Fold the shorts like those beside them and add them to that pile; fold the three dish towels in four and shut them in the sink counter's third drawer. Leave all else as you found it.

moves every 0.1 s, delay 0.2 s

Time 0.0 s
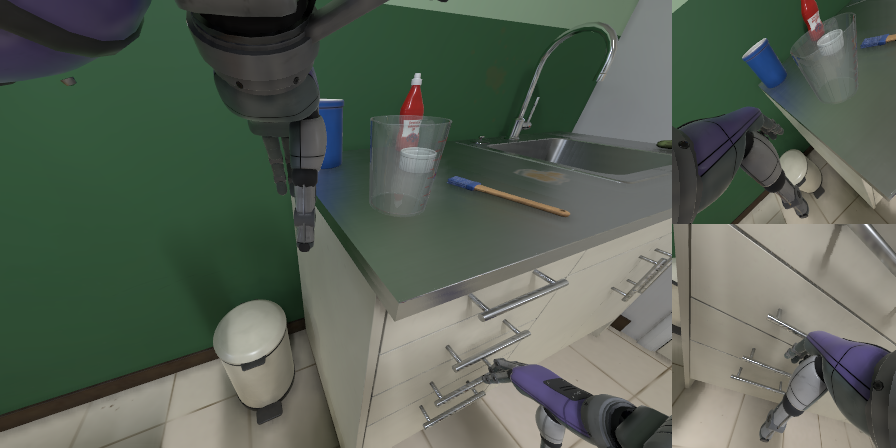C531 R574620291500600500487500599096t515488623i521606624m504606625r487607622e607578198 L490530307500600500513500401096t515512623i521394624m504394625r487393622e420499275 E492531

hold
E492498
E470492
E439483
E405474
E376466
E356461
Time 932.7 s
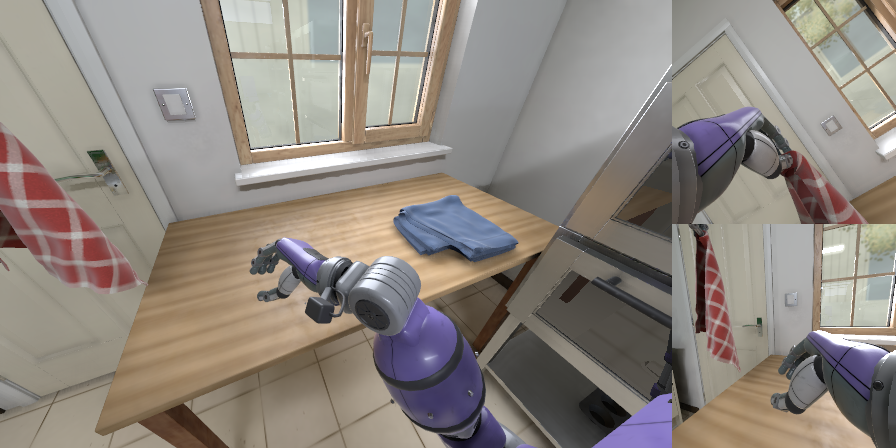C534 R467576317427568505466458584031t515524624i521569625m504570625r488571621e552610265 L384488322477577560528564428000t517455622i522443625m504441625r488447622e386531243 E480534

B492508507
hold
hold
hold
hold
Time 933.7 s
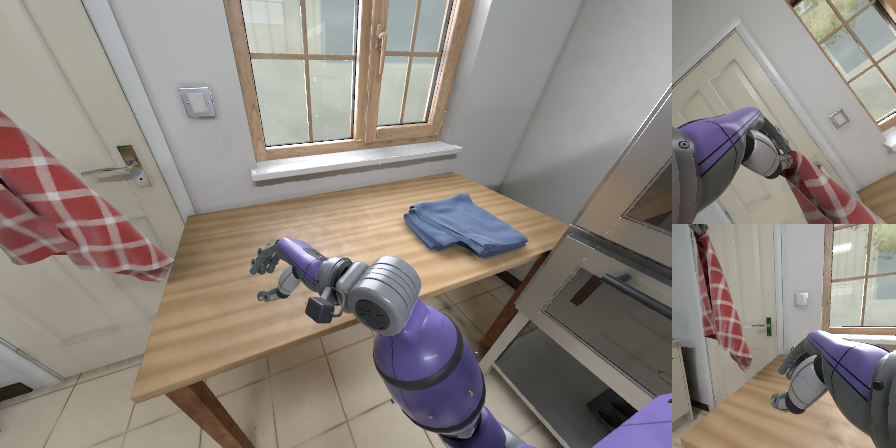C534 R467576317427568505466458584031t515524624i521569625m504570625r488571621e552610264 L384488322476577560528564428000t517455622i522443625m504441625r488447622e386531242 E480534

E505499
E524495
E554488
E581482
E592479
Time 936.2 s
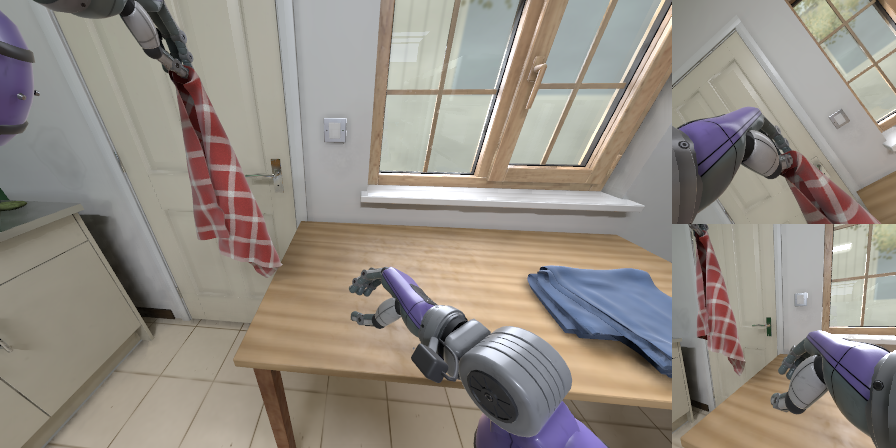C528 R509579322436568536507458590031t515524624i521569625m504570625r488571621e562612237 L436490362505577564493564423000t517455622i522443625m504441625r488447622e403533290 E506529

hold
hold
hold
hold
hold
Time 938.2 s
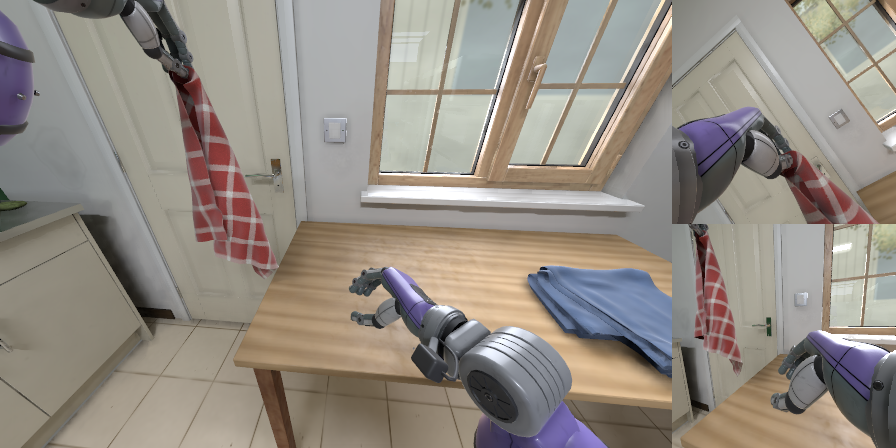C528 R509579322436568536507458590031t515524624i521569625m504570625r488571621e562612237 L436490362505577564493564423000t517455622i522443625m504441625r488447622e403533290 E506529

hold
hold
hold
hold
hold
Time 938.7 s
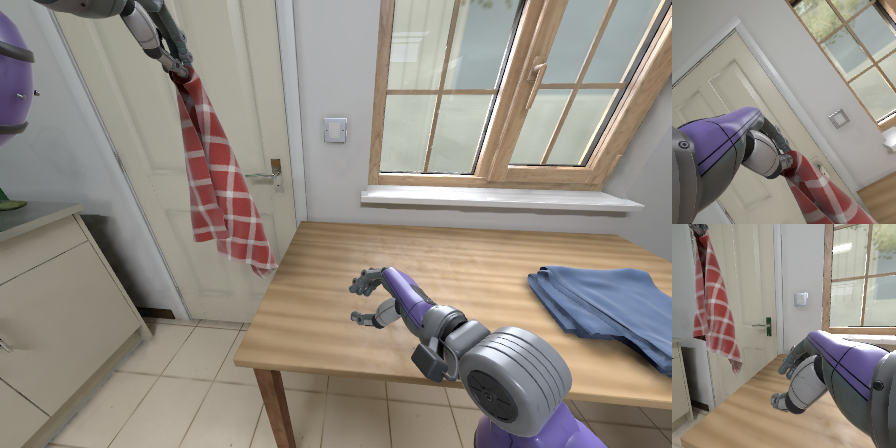C528 R509579322436568536507458590031t515524624i521569625m504570625r488571621e562612237 L436490362505577564493564423000t517455622i522443625m504441625r488447622e403533290 E506529

hold
hold
hold
hold
hold
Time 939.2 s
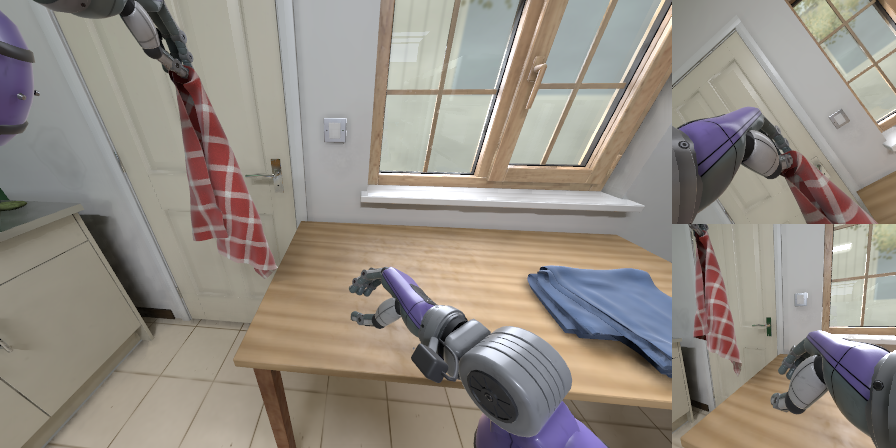C528 R509579322436568536507458590031t515524624i521569625m504570625r488571621e562612237 L436490362505577564493564423000t517455622i522443625m504441625r488447622e403533290 E506529

hold
hold
hold
hold
hold
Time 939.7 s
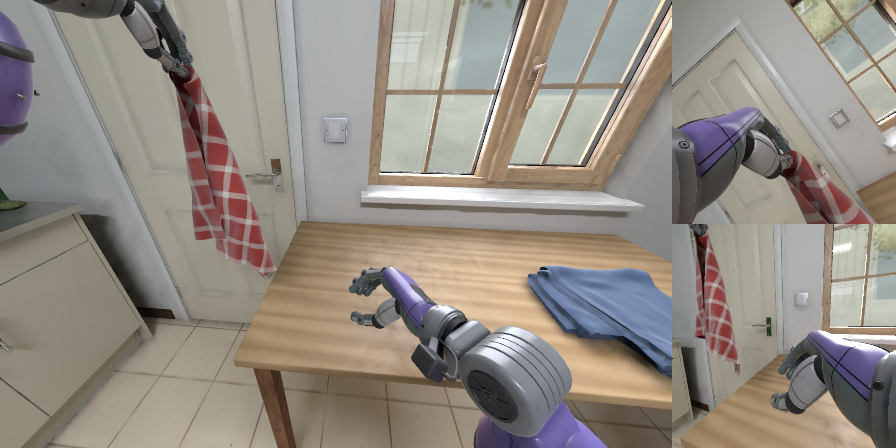C528 R509579322436568536507458590031t515524624i521569625m504570625r488571621e562612237 L436490362505577564493564423000t517455622i522443625m504441625r488447622e403533290 E506529

hold
hold
hold
hold
hold
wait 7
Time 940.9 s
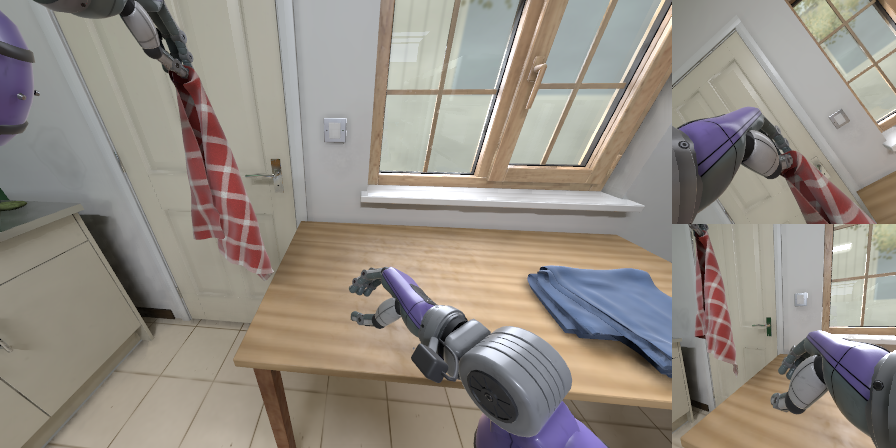C528 R509579322436568536507458590031t515524624i521569625m504570625r488571621e562612237 L436490362505577564493564423000t517455622i522443625m504441625r488447622e403533290 E506529

hold
hold
hold
hold
hold
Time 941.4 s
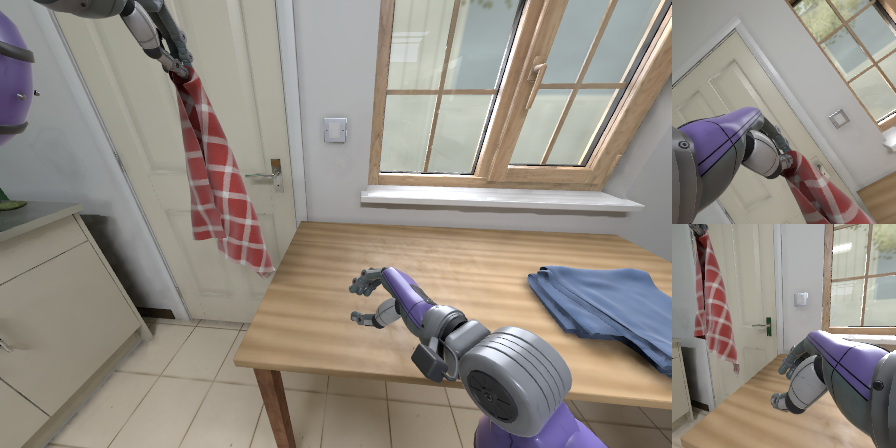C528 R509579322436568536507458590031t515524624i521569625m504570625r488571621e562612237 L436490362505577564493564423000t517455622i522443625m504441625r488447622e403533290 E506529

hold
hold
hold
hold
hold
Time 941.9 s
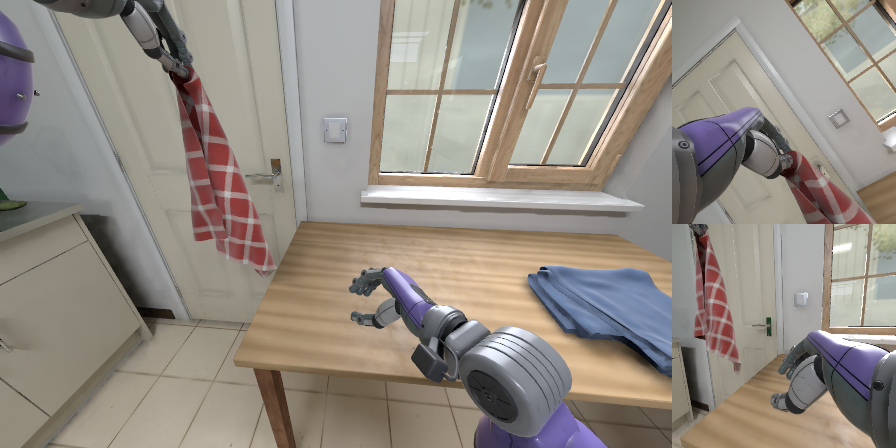C528 R509579322436568536507458590031t515524624i521569625m504570625r488571621e562612237 L436490362505577564493564423000t517455622i522443625m504441625r488447622e403533290 E506529

hold
hold
hold
hold
hold
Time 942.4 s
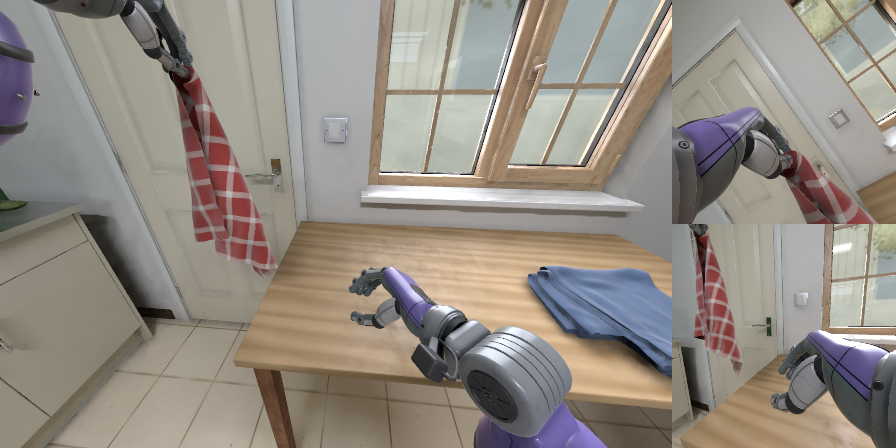C528 R509579322436568536507458590031t515524624i521569625m504570625r488571621e562612237 L436490362505577564493564423000t517455622i522443625m504441625r488447622e403533290 E506529

R500499500
R500495500e501495500 L500494499e503497502
R500487500e501487500 L500486498e507491503
R500479500501500500500e502479500 L500478498501500500500e508484503
R500473500e502475503 L500472498e509478502
R500470500e502474505 L500469498e509474502
R500474500e501475501 L500474499e507477500
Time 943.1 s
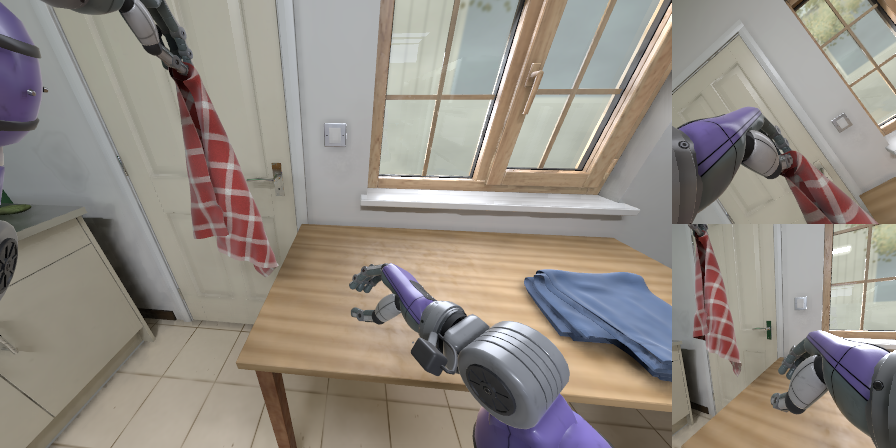C528 R509577324436567537507457590031t515524624i521569625m504570625r488571621e563613240 L436487363505576565494565424000t517455622i522443625m504441625r488447622e406535293 E506529

R500477500e502475497 L500477500e505479498
R500478500e502475496 L500479500e504480497
R500478499e502475496 L500478500e505480497
R500481500e502475493 L501481501e505481496
R500489500e503476488 L501489503e504486494
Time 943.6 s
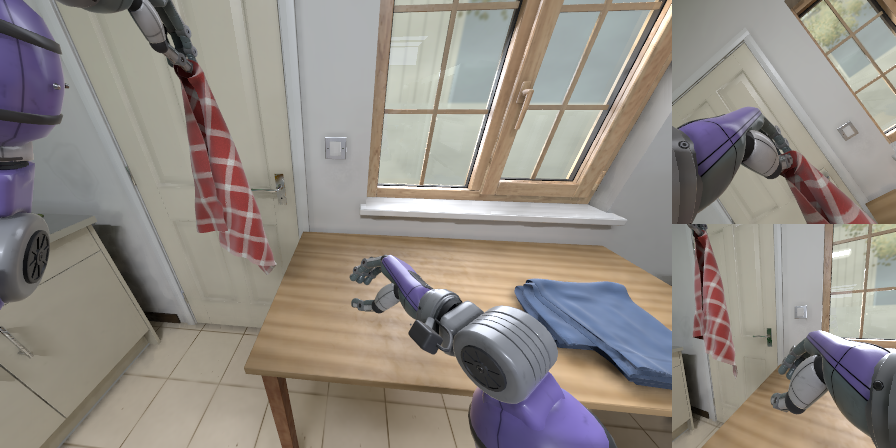C528 R509577328436567537507457590031t515524624i521569625m504570625r488571621e564611244 L437488367505576565493565424000t517455622i522443625m504441625r488447622e410535296 E506529

R500499500499500500500e502485488 L500500504499500500500e503496497
L500503503
hold
R500498500
L500497499
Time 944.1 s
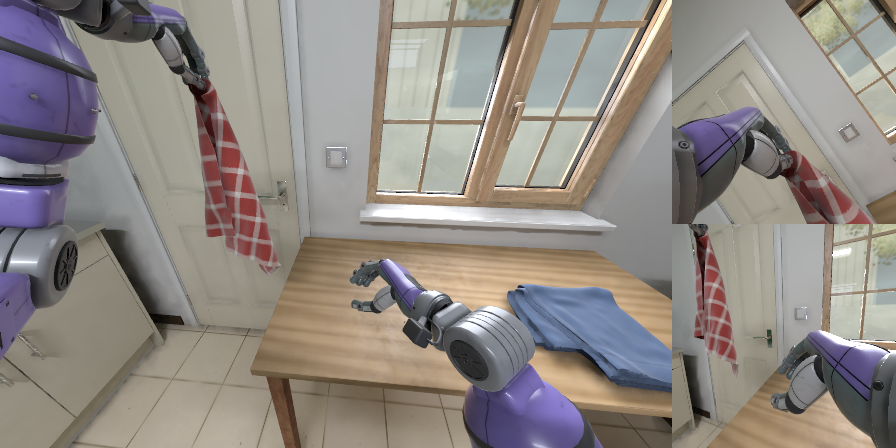C528 R510582332436568536507458590031t515524624i521569625m504570625r488571621e565611243 L437493372505577564494564423000t517455622i522443625m504441625r488447622e412539298 E506529

hold
hold
hold
hold
hold
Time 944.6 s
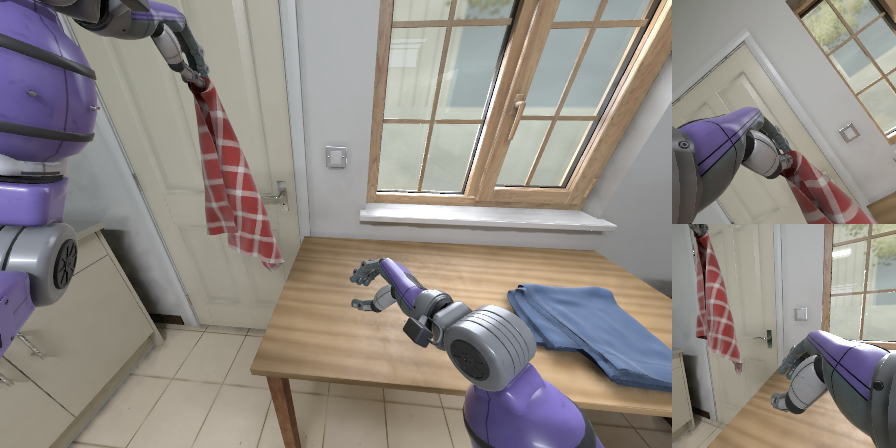C528 R510581332436568537507458590031t515524624i521569625m504570625r488571621e565611244 L437493372505577564494564424000t517455622i522443625m504441625r488447622e412539298 E506529

hold
hold
hold
hold
hold
